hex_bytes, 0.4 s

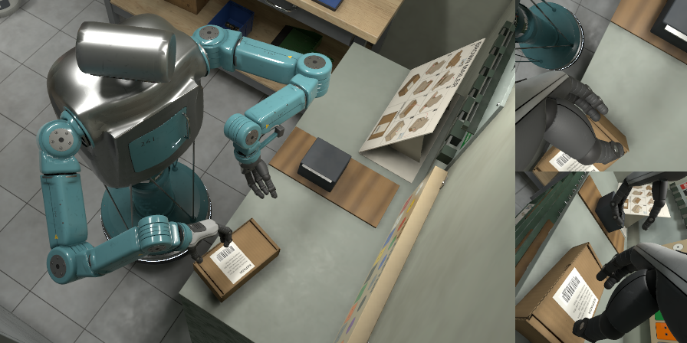R -22 1223 415, 27 93 -26, 75 -4 66, 62, tips 17 8 124, 21 86 126, 4 84 125. L 121 1189 568, 54 57 -62, 35 -82 -45, 44, tips 15 -17 125, 21 -76 126, 4 -76 126. Base. Camera 2209, 7 88 47, 100 -8 0

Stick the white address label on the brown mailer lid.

7614B25C78008008005F57EB80E7FA7FC7F47FA80080080080080080080080080087F800800800800800800800800800800800800
